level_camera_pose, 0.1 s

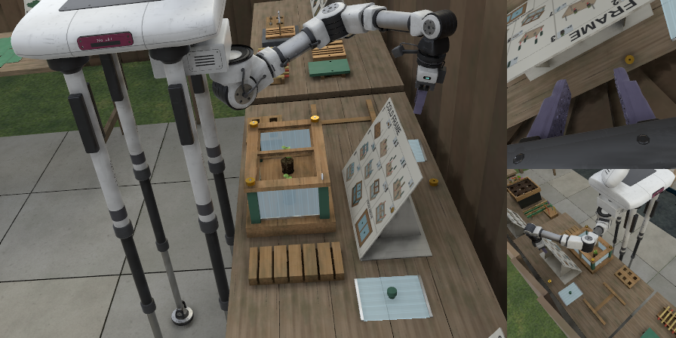R 364 725 1293, -15 99 5, 28 0 96, 46. Base. Camera 1058, -6 56 82, 99 11 0
R591681573485599505528500596046 B500500500

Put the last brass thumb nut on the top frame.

R592681574485599503521500598046
